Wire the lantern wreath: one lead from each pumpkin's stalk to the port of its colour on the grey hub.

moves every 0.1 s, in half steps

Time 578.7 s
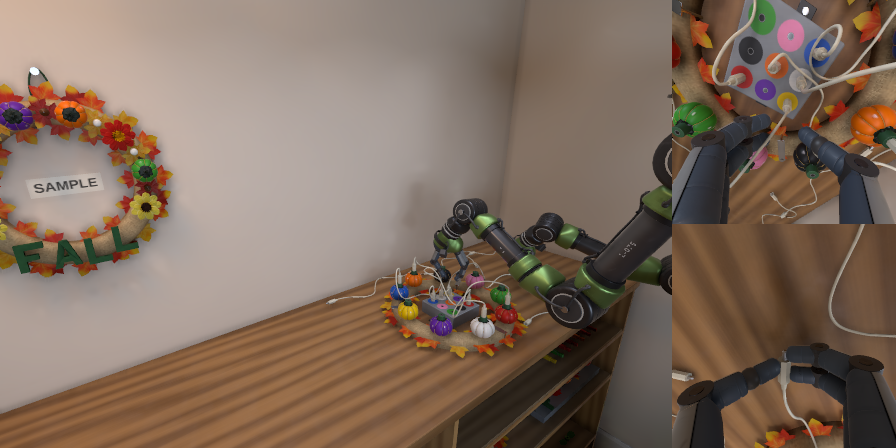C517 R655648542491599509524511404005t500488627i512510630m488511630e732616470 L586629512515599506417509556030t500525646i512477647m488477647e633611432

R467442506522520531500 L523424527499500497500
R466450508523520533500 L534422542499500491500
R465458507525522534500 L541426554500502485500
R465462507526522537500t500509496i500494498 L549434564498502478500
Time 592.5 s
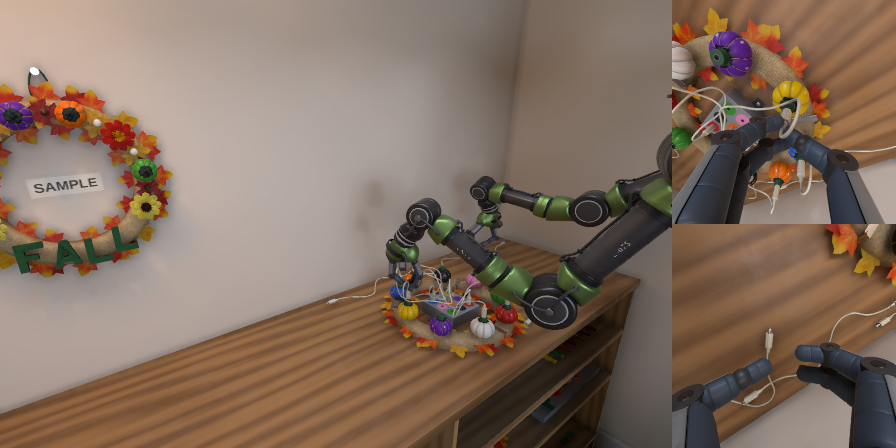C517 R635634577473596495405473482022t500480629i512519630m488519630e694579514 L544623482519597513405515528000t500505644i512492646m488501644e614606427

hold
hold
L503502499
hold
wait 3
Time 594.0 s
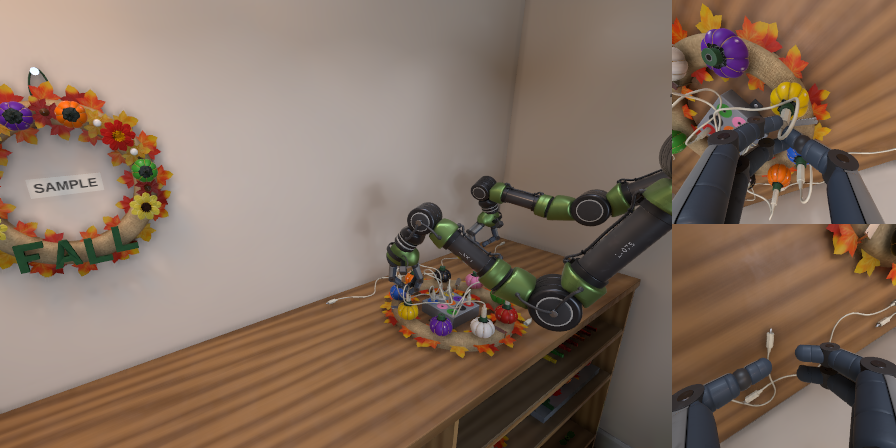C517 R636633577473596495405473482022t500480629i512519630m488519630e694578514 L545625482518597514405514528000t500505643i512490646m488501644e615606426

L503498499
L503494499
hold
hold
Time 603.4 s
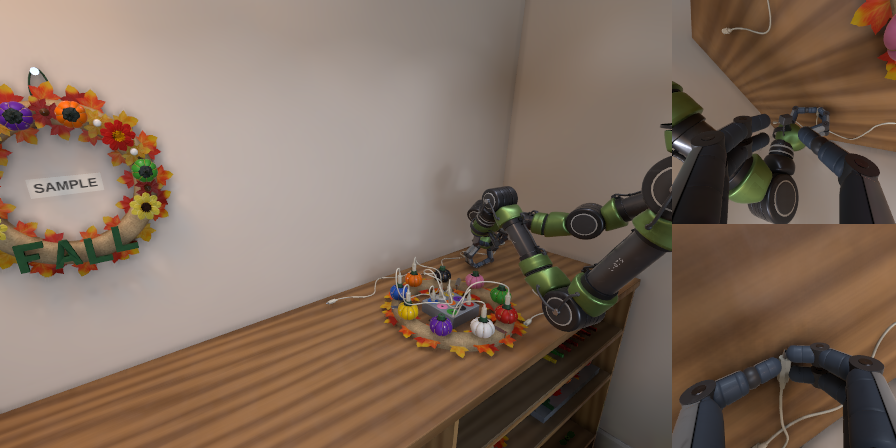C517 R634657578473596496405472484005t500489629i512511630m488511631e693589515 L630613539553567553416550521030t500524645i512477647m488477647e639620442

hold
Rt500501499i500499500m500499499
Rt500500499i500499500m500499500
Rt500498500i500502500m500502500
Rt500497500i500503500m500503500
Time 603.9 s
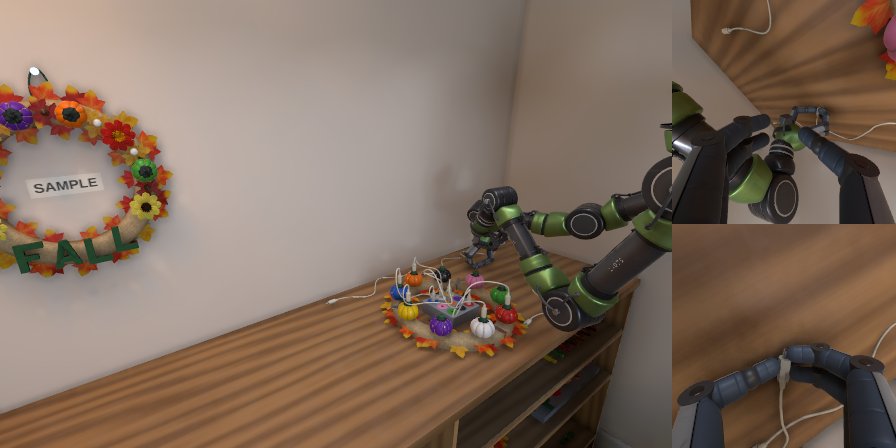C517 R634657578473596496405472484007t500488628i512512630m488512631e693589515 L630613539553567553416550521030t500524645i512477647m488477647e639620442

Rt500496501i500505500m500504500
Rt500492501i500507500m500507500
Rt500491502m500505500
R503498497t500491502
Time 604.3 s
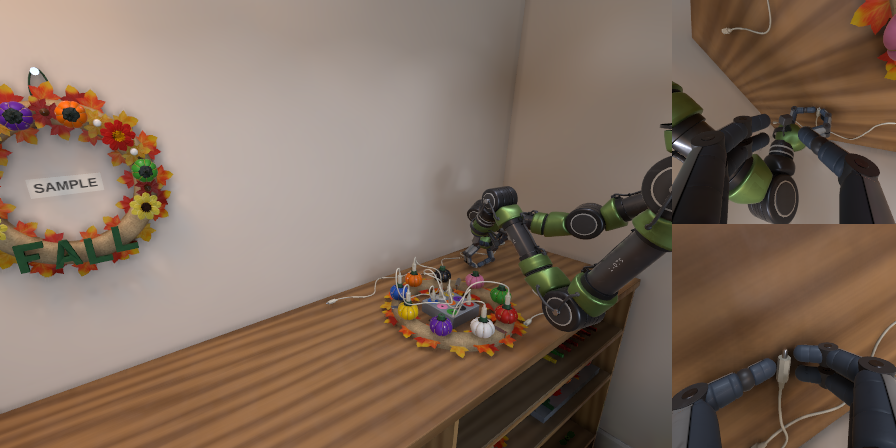C517 R634656578473596496405472484017t500484628i512518630m488518631e693589515 L630613539553567553416550521030t500524645i512477647m488477647e639620442

Rt500492502
Rt500492502
Rt500493503
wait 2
Rt500495503
R505494498t500495504
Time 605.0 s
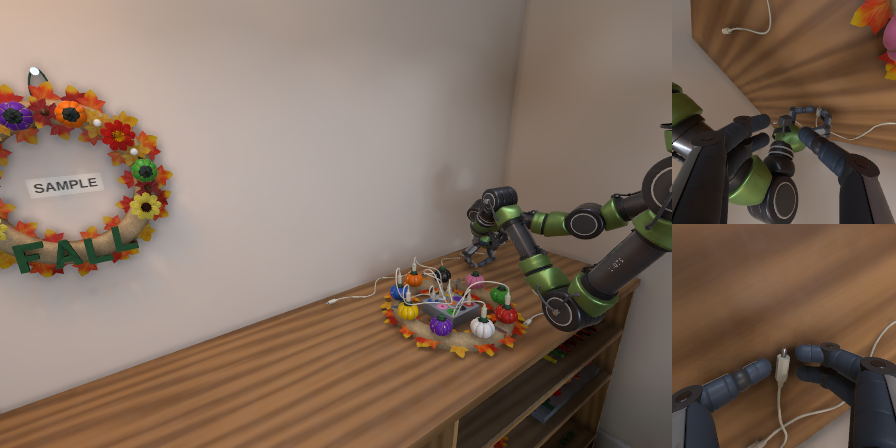C517 R634656578473596496405472484023t500479628i512519630m488519631e693589515 L630613539553567553416550521030t500524645i512477647m488477647e638620442

R506476496
R506456496
R503440497t500499501
R502440496t500504498
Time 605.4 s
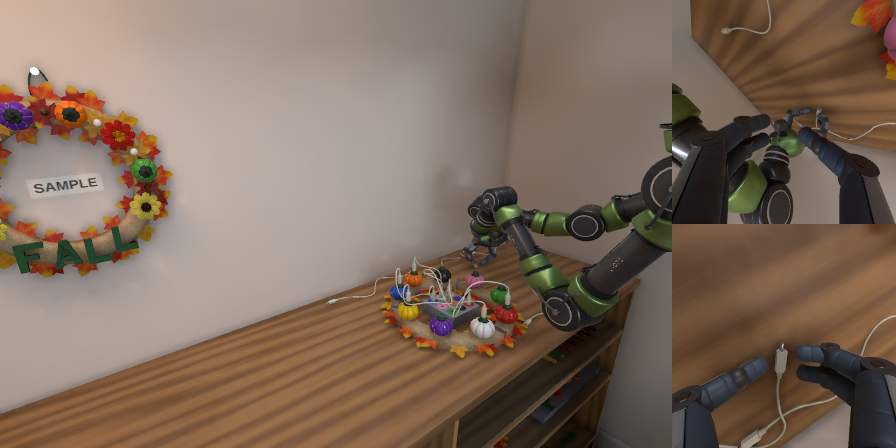C517 R635652578473596496405472484027t500475632i512519630m488519631e693591515 L630613539553567552416550521030t500524645i512477647m488477647e639620442

R502460496t500505498
hold
Rt500502499
hold
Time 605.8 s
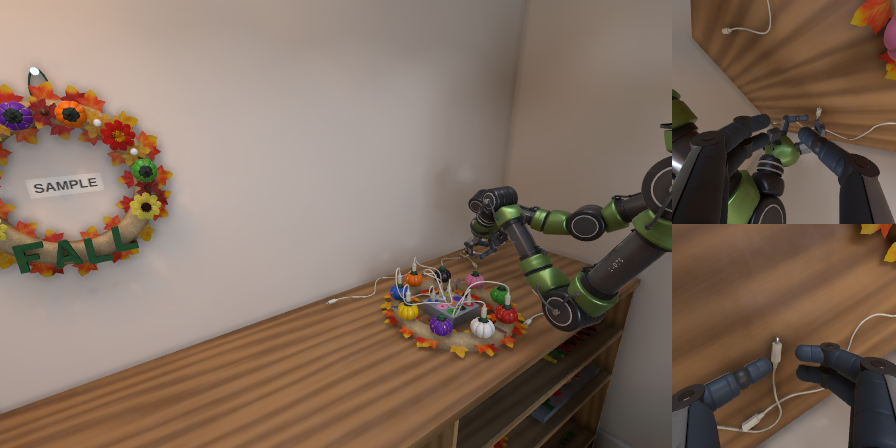C517 R635646578473596496405472484023t500479630i512519630m488519631e693591514 L630613539553567553416550521030t500524645i512477647m488477647e639620442

hold
R501506498500510500500t500499500i500501500m500501499
R498518499498516499500
R496538500498518499500
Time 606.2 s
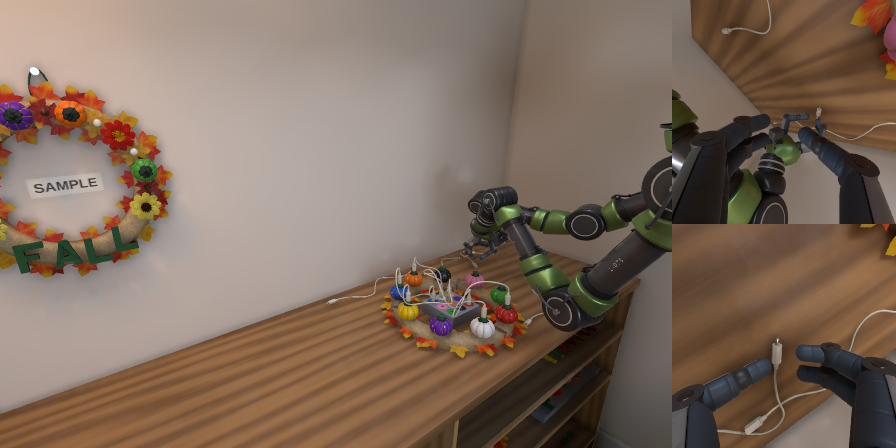C517 R634648578473596497405473489024t500479630i512520631m488520630e693590515 L630613539553567553416550521030t500524645i512477647m488477647e639620442

R496550500
R496552498500508500500
R499544497
R502528496
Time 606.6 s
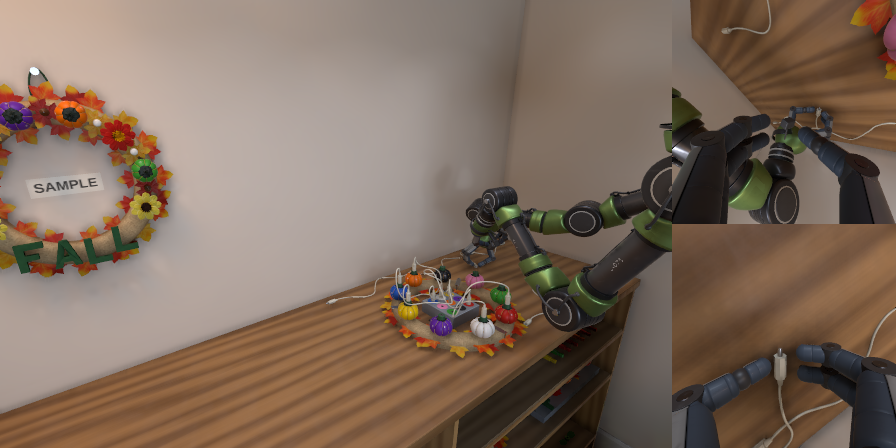C517 R633656578473596497404473493023t500479629i512520631m488520630e692587516 L630613539553567553416550521030t500524645i512477647m488477647e639620442

hold
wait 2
Rt500497502
Rt500497503
Rt500501502i500496500m500496500
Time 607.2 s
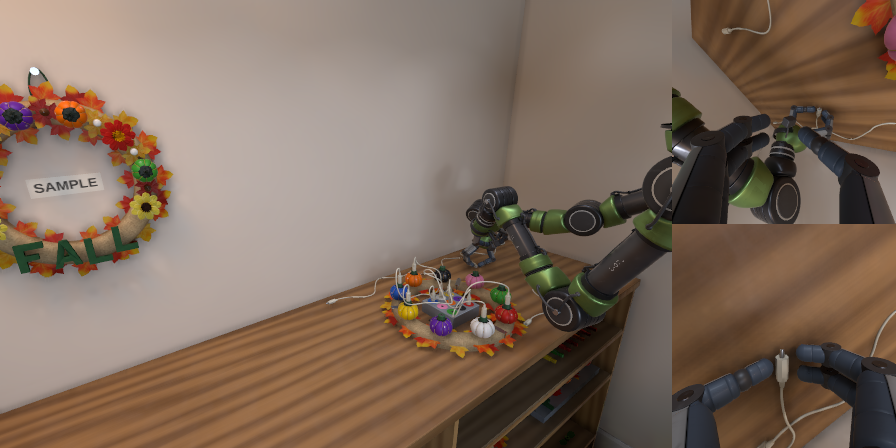C517 R634656578473596498404473493022t500481628i512520631m488520630e692587516 L630613539553567553416550521030t500524645i512477647m488477647e639620442

Rt500503502i500495500m500495500
Ri500495500
Rt500503502i500495500m500495500
Rt500503502i500495500m500495500
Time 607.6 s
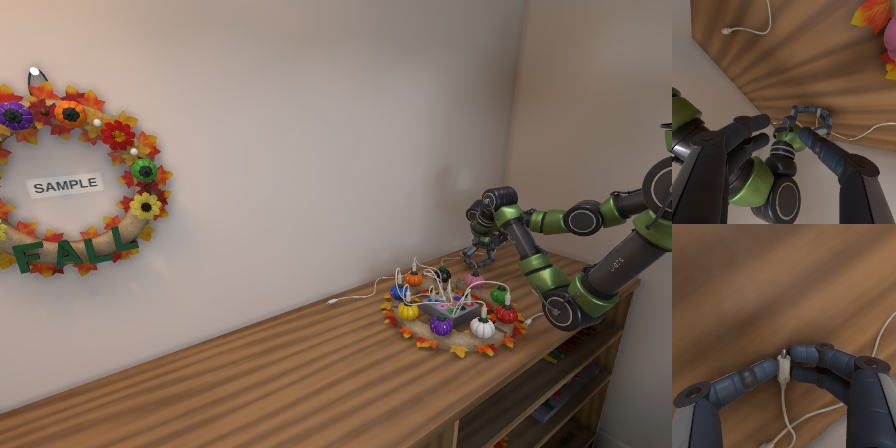C517 R634657578473596498404473493010t500487628i512514631m488514630e692587516 L630613539553567553416550521030t500524645i512477647m488477647e639620442

Rt500503501i500495500m500495500
Rt500503501i500495500m500495500
Rt500499501i500499500m500499500
Rt500502499i500498498m500498498
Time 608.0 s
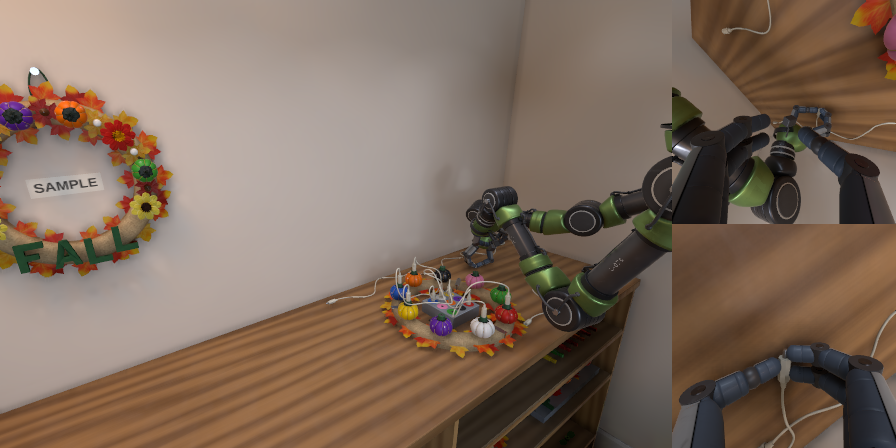C517 R633657578473596498404473493006t500488629i512511631m488512631e692587516 L630613539553567553416550521030t500524645i512477647m488477647e639620442

Rm500498498
Rt500503499i500497499m500497499
hold
hold
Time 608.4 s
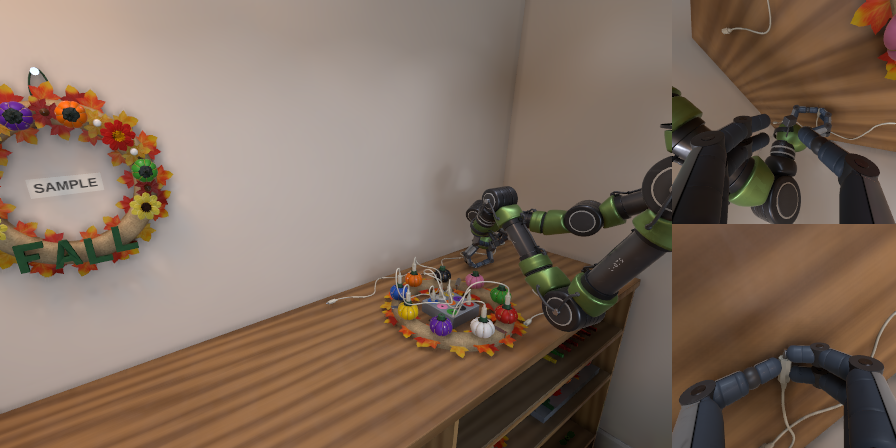C517 R633657578473596498404473493005t500489628i512511630m488512630e692587516 L630613539553567553416550521030t500524645i512477647m488477647e639620442

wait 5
R512498498
R524494499
R539494499
R548494500
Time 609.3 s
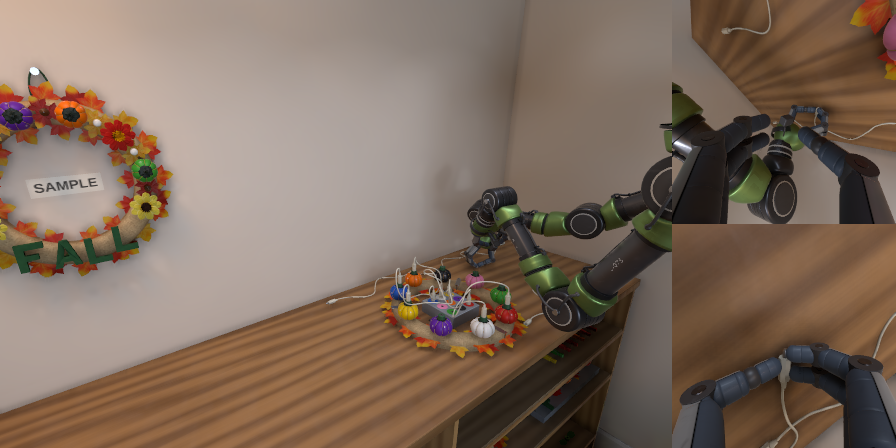C517 R636656578473596498404473493005t500489628i512510631m488512631e694590515 L630613539553567553416550521030t500524645i512477647m488477647e639620442

R538494498
Rt500503499m500496498
R510496498
Rt500504498i500497498
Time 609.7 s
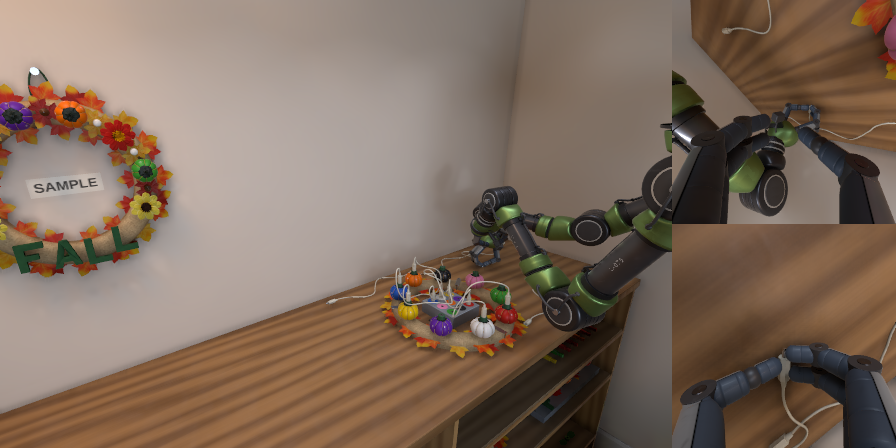C517 R640656578473596498404473493004t500489629i512510631m488511631e697594514 L630613539553567553416550521030t500524645i512477647m488477647e639620442

Rm500495497
Rt500505497i500496498m500494497
hold
Rt500504498m500495498
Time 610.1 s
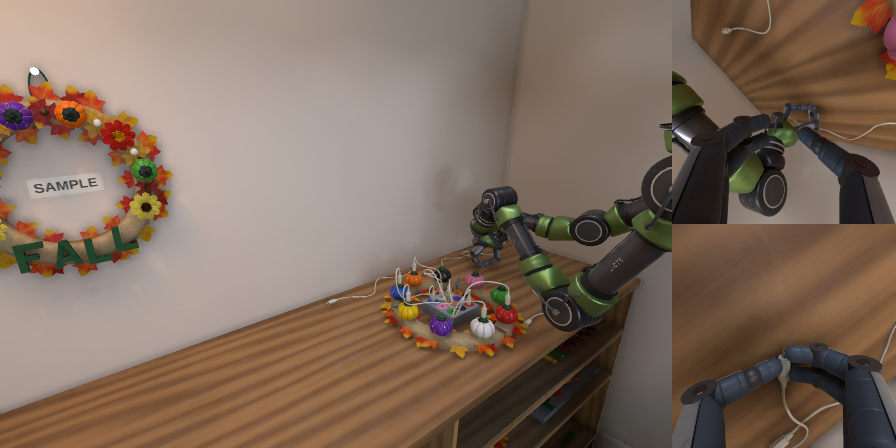C517 R641656578473596498404473493003t500490628i512510631m488511631e697594514 L630613539553567553416550521030t500524645i512477647m488477647e639620442

Rt500501499i500499499m500498499
Rt500499500i500501500m500501500
Rt500497501i500503501m500503500
Rt500496501i500505501m500504500
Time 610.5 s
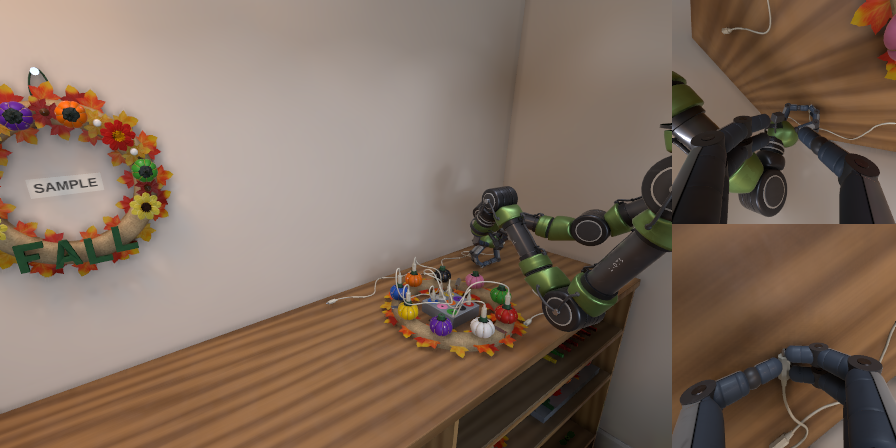C517 R640656578473596498404473493004t500490628i512510630m488511631e697594514 L630613539553567553416550521030t500524645i512477647m488477647e639620442

Rt500495500i500506500m500505499
Rt500493501i500507500m500506500
Rt500494501
Rm500503500
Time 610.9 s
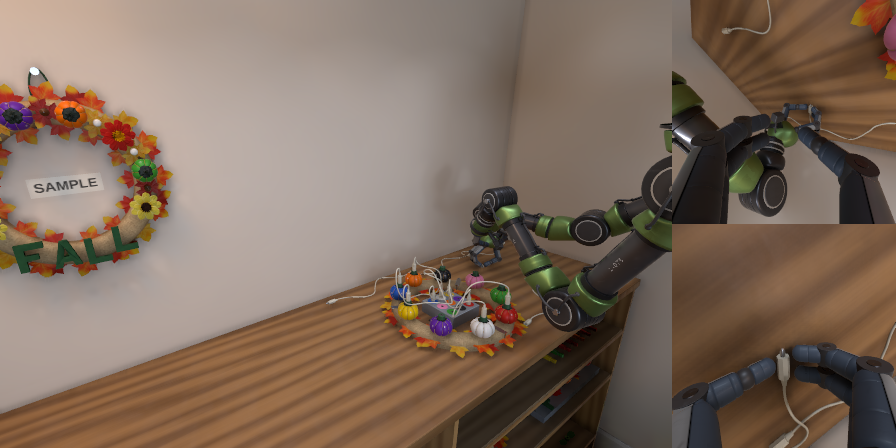C517 R640656578473596498404473493017t500483629i512517631m488517631e697594514 L630613539553567553416550521030t500524645i512477647m488477647e639620442

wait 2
Rt500499500
Rt500498500
hold
R503496499
R503480499t500499501
R503460499
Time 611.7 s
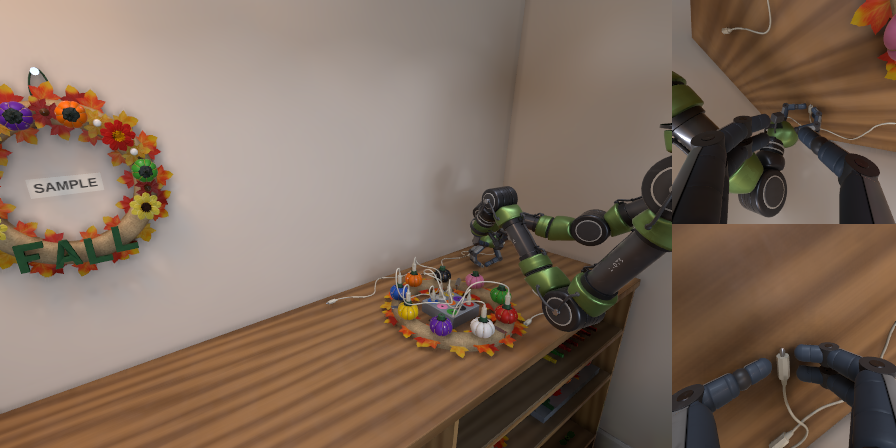C517 R641655578473596498404473493023t500479629i512519631m488519631e697594514 L630613539553567553416550521030t500524645i512477647m488477647e639620442

R501444498
R501440498t500501500
R501456498
R501474498
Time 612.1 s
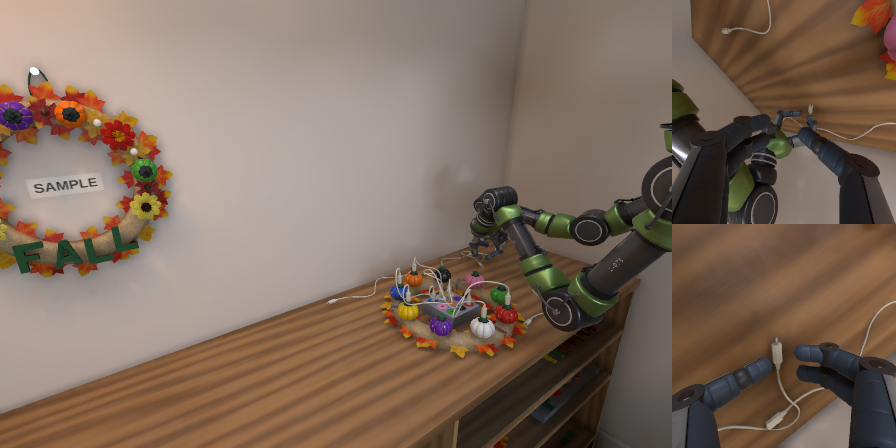C517 R640647578473596498404473493022t500480630i512519631m488519631e697594514 L630613539553567553416550521030t500524645i512477647m488477647e639620442

hold
hold
hold
hold
R501504498500486500500t500499500i500501500m500501500
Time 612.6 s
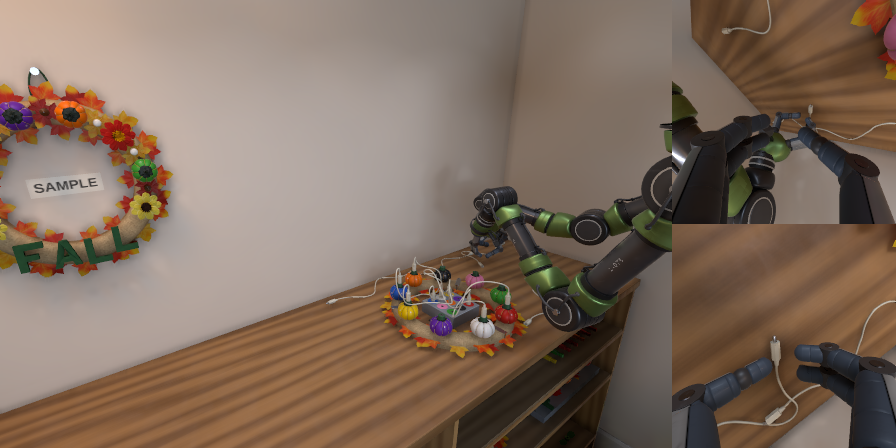C517 R640646578473596498404473493022t500480630i512519631m488519631e697594514 L630613539553567553416550521030t500524645i512477647m488477647e639620442

R501514498502476501500
R499536497502472501500i500501500
R497556497502476501500
R498558495500484500500
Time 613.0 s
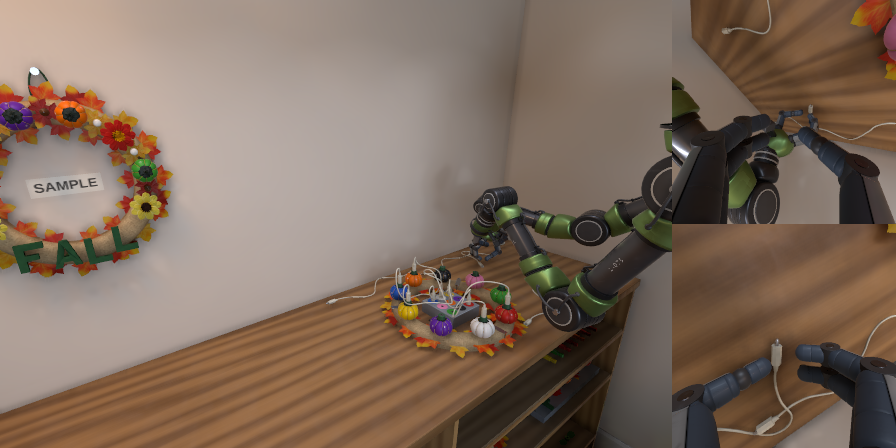C517 R640649578473596495405473483024t500479630i512519631m488520631e697595514 L630613539553567553416550521030t500524645i512477647m488477647e639620442

R500548496
R502530496
hold
hold
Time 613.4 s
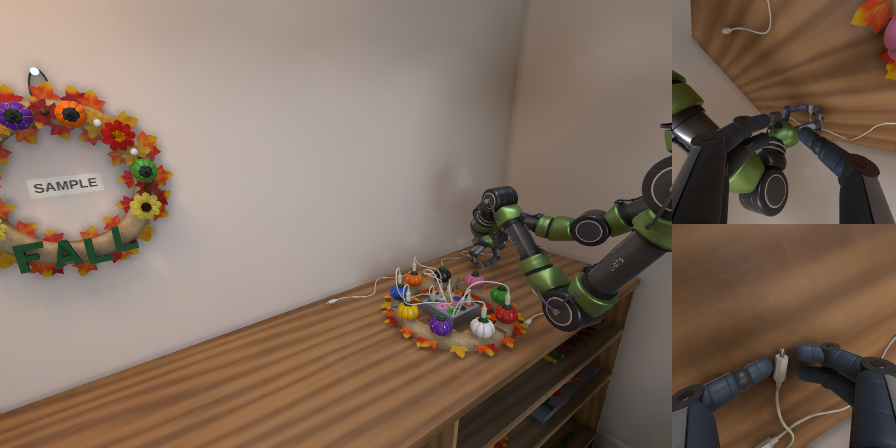C517 R640656578473596494406473478022t500480628i512520631m488520631e697594514 L630613539553567553416550521030t500524645i512477647m488477647e639620442

hold
Rt500497502
hold
Rt500501502i500495500m500496500
Rt500503502m500495500
